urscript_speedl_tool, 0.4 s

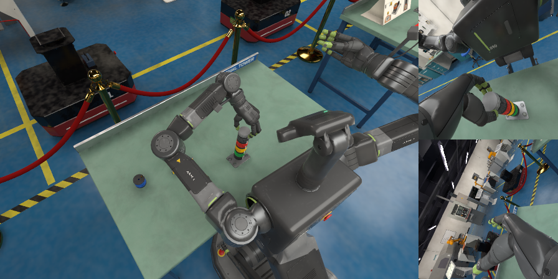R 359 408 647, -93 -7 36, 33 27 91, 96, tips 15 -12 123, 21 106 124, 4 106 125, -13 107 122, -28 104 102. L 150 750 549, 0 100 0, -84 0 54, 43, tips 15 -17 124, 24 -75 125, 7 -76 125, -10 -43 56, -22 -41 51. Base. Camera 970, 1 83 56, 100 -1 0

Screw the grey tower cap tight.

speedl(in_tool([0.000, 0.001, 0.000, 0.00, 0.00, 0.00]), a=5) # right
rq_move(0) # right
set_thumb([0.000, 0.000, 0.000]) # right
set_index([0.000, 0.000, 0.000]) # right
set_middle([0.000, 0.000, 0.000]) # right
set_ring([0.000, 0.000, 0.000]) # right
set_little([0.000, 0.000, 0.000]) # right
speedl(in_tool([-0.001, -0.001, -0.001, 0.00, 0.01, -0.54]), a=5) # left
rq_move(126) # left
set_thumb([-0.001, 0.031, 0.005]) # left
set_index([0.002, -0.017, 0.002]) # left
set_middle([0.000, -0.017, 0.003]) # left
set_ring([0.000, 0.000, 0.000]) # left
set_little([0.000, 0.000, 0.000]) # left
set_base([0.000, 0.000, 0.000])
